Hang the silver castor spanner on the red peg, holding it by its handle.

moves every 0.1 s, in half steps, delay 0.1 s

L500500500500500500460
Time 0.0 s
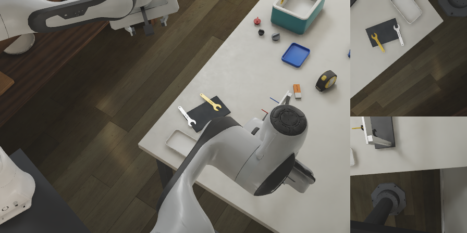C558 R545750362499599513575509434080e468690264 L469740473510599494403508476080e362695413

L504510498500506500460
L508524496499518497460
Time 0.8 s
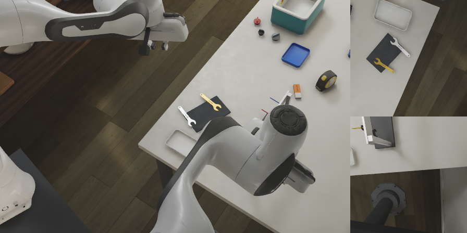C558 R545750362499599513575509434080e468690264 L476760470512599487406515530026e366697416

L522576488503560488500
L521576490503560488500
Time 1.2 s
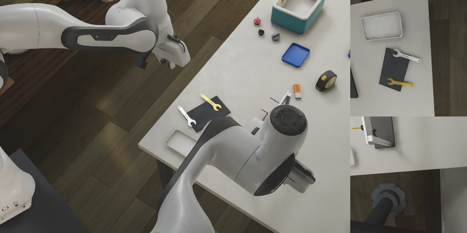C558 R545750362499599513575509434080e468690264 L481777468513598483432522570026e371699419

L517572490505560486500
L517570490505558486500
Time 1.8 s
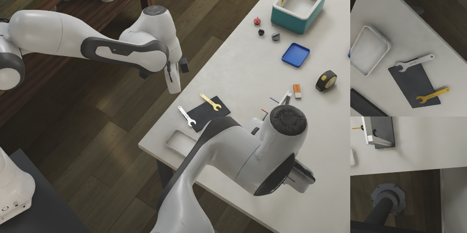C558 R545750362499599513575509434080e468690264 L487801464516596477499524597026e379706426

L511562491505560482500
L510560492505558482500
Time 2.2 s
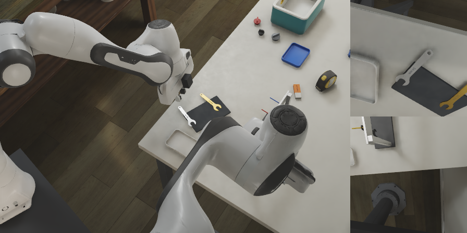C558 R545750362499599513575509434080e468690264 L489814462517595473546516587026e383712432

L508554491508556481500
L506548494507550483500
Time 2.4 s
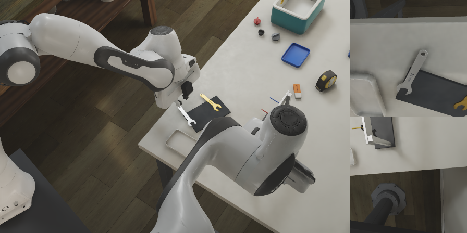C558 R545750362499599513575509434080e468690264 L490821461517595473567509574026e384715435

L504534493505540486500
L502522497504526491500
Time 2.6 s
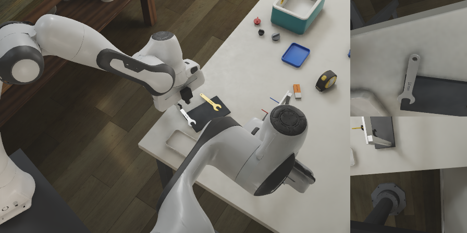C558 R545751362499599513575509434080e468690264 L491825460518594472580503560026e386718438

L501512498502512497500
hold
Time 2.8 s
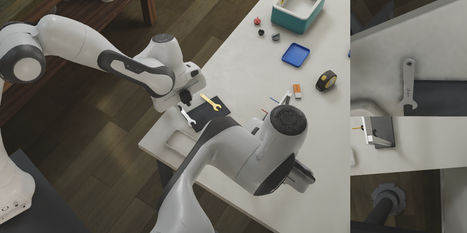C558 R545750362499599513575509434080e468690264 L491827460518594471584500553026e386719440

L500502500500500500500
hold
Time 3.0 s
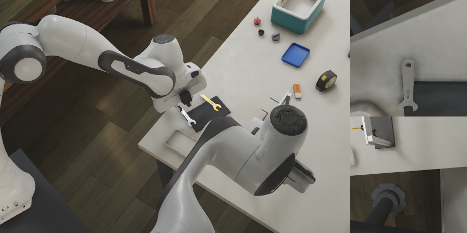C558 R545750362499599513575509434080e468690264 L491828460518594471585500553026e386720440

L500500500
L501506498
L503518495
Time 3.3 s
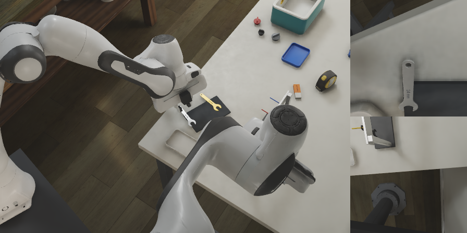C558 R545751362499599513575509434080e468690264 L491828460518594471585500553026e386720440

L503530492
L503536492
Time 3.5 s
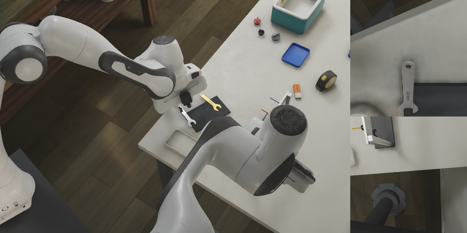C558 R545750362499599513575509434080e468690264 L492830459518594471585500553026e387721440

L504532493
L503524495
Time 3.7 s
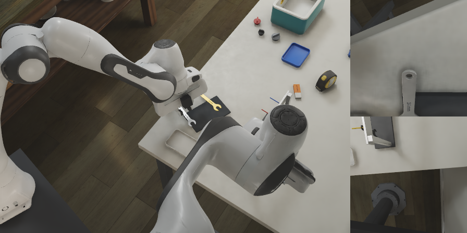C558 R545750362499599513575509434080e468690264 L492833459518594471585500553026e388723441

L501514498
L500508500
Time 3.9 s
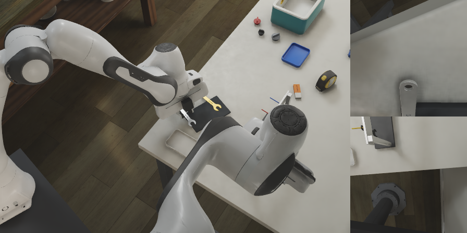C558 R545751362499599513575509434080e468690264 L492836458518594471585500553026e390724441

hold
hold
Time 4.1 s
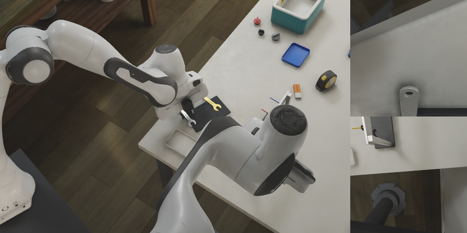C558 R545751362499599513575509434080e468690264 L492837458518594471585500553026e390725442

L500502500500500500474
hold
hold
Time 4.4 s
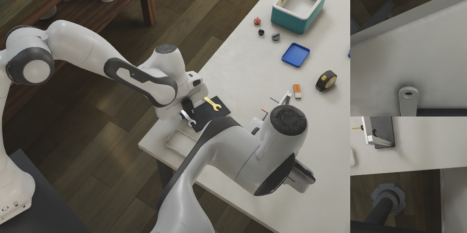C558 R545750362499599513575509434080e468690264 L492837458518594471585500553026e390725442

hold
hold
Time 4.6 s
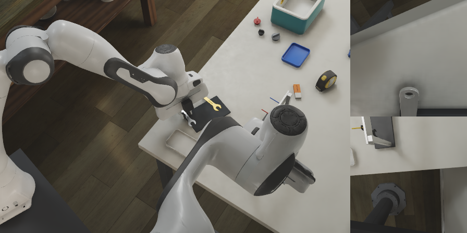C558 R545750362499599513575509434080e468690264 L493837458518594471585500553011e390725442

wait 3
L500482500
L503462499497494501500
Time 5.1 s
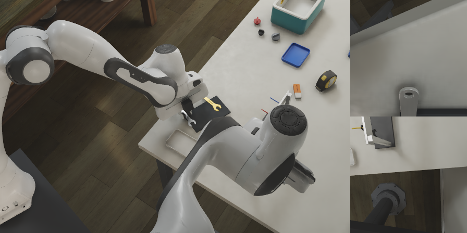C558 R545750362499599513575509434080e468690264 L492837458518594471585500553011e390725442

L512440501494474506500
L516436498488456511500
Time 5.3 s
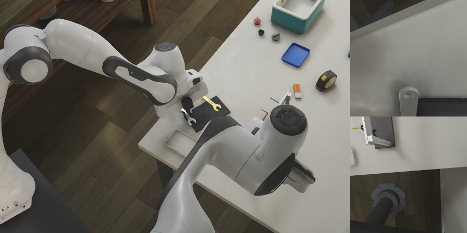C558 R545751362499599513575509434080e468690264 L493833458518594471584500555011e389723441

L519442496485446512500
L519454496484442513500
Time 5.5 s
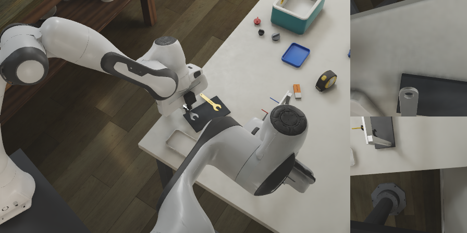C558 R545751362499599513575509434080e468690264 L494826458520593470573507568011e388720438

L523464494482442512500
L525464495482444509500
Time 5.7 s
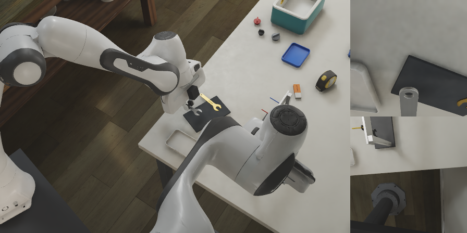C558 R545750362499599513575509434080e468690264 L496821457522592469555515582011e388718436

L525470495477446509500
L528472495477446509500
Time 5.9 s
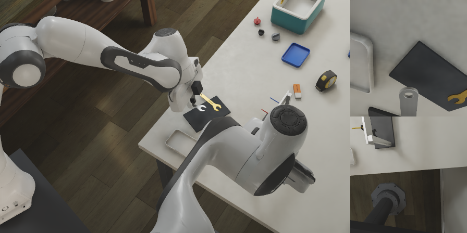C558 R545750362499599513575509434080e468690264 L499817457525591467534523591011e388717435

L531474494476446508500
L530476491474448506500
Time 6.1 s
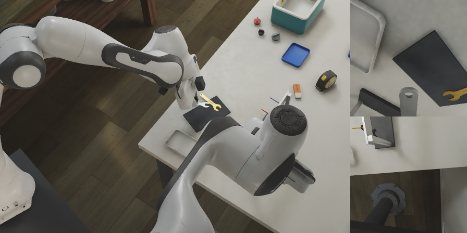C558 R545750362499599513575509434080e468690264 L502814456529589465513533594011e388717434

L531480494471450507500
L532482495470450509500
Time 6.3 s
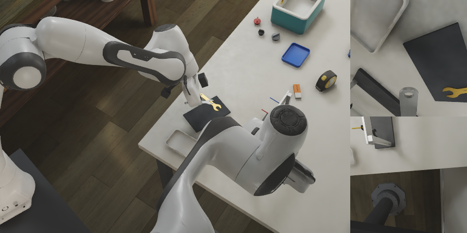C558 R545750362499599513575509434080e468690264 L506811455534586463493542590011e389717434

L533484494470452509500
L534486492468452508500
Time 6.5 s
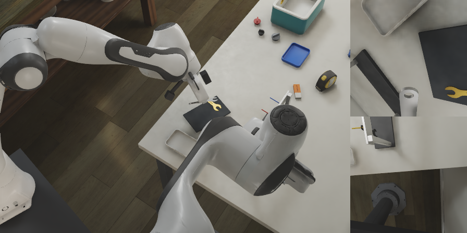C558 R545750362499599513575509434080e468690264 L509809455539583460474552581011e390718434

L534486492467452509500
L534486492466454511500
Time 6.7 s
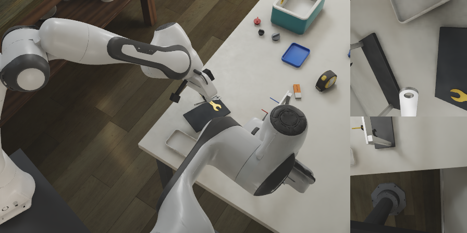C558 R545750362499599513575509434080e468690264 L513808454544579458458560568011e391720434

L534490489463456511500
L536494490462456513500
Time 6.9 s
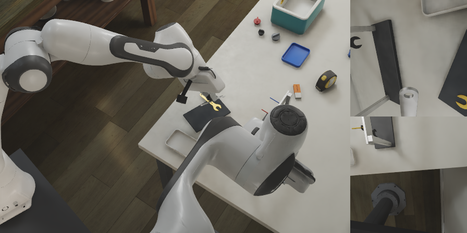C558 R545750362499599513575509434080e468690264 L517806453549575456444566550011e392721434

L536494490461458512500
L534494489461458512500
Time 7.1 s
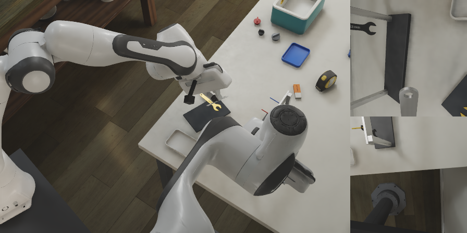C558 R545750362499599513575509434080e468690264 L521805452553571454433568529011e394723434

L533496491459460514500
L534498489459462514500
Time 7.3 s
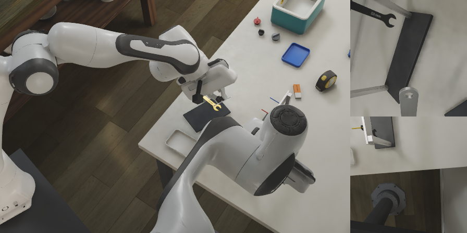C558 R545750362499599513575509434080e468690264 L525805451557567452427568507011e395725434

L532498488458462512500
L531498487455464513500
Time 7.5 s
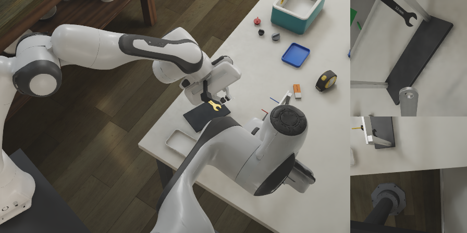C558 R545751362499599513575509434080e468690264 L528804450561562450423562485011e397727434

L529502489454466515500
L528504490454468515500
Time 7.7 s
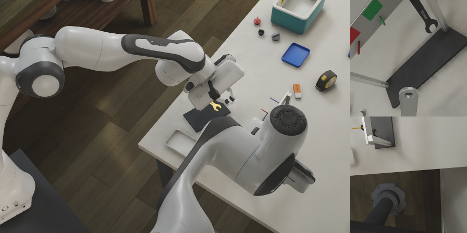C558 R545750362499599513575509434080e468690264 L532804448565557449424554463011e399730435

L528504487454468515500
L525504488453470516500
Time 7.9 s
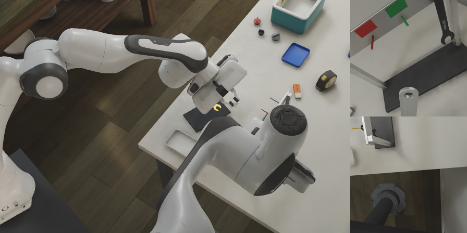C558 R545751362499599513575509434080e468690264 L535805447568551448427540445011e400732435

L522506488456474516500
L517504492461478512500
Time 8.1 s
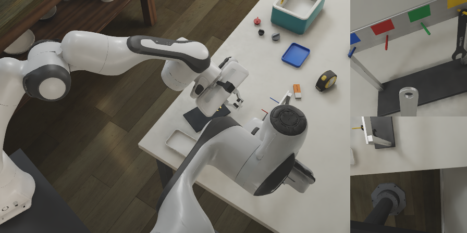C558 R545751362499599513575509434080e468690264 L538805445571546447432524430011e402735435

L513502492470484509500
L508502496482490505500
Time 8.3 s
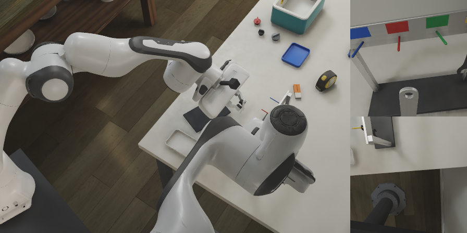C558 R545751362499599513575509434080e468690264 L540806445573542446438509422011e403737436

L503502499492496502500
hold
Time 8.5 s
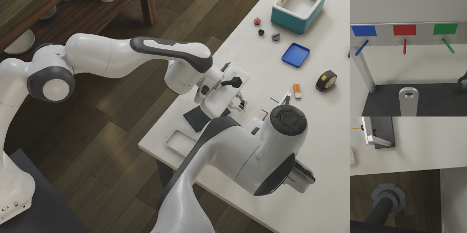C558 R545750362499599513575509434080e468690264 L541806444575539446441501419011e403738436

hold
hold
